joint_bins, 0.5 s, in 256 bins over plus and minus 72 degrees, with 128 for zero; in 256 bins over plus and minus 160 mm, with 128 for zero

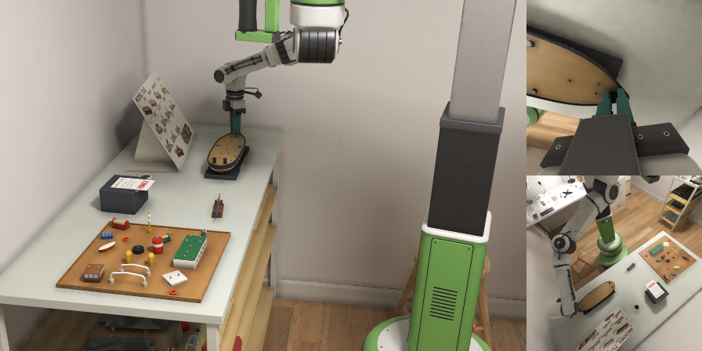R joints 67 78 -112 54 93 -65 -56, 772 -480 923, 0 0 -100, 69 -72 0, 13. Torso joints 576. Base. Camera -148 1606 1692, 33 -86 -39, -93 -37 2

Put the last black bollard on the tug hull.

128 127 128 127 128 128 128 76 128 128 128 128
